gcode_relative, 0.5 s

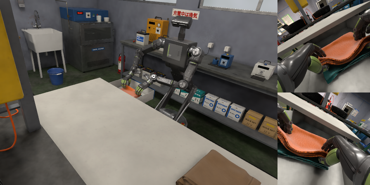R 462 -277 721, 31 26 -91, 94 4 33, 29, tips 15 25 124, 21 69 125, 4 69 125, -12 69 122, -28 71 109. L 451 -115 722, 34 -21 -92, -94 -4 -34, 29, tips 15 -24 124, 21 -69 125, 4 -69 125, -13 -69 122, -27 -71 109. Base. Camera 1542 953 1549, -63 -61 -47, -72 69 8

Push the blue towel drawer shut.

T1 G91 G1 X0.0 Y0.0 Z3.1 A0.0 B0.0 C0.0 S45.4
T1 M100 (thumb) 0.8 -6.6 0.0
T1 M100 (index) 0.3 6.9 0.1
T1 M100 (middle) 0.0 6.8 0.1
T1 M100 (ring) -0.1 6.8 0.0
T1 M100 (little) -0.1 7.0 0.1
T2 G91 G1 X-0.6 Y0.4 Z3.5 A0.0 B0.0 C0.0 S45.0
T2 M100 (thumb) -0.2 6.7 0.0
T2 M100 (index) 0.0 -6.8 0.1
T2 M100 (middle) 0.0 -6.9 0.0
T2 M100 (ring) 0.0 -6.9 0.0
T2 M100 (little) 0.0 -6.8 0.0
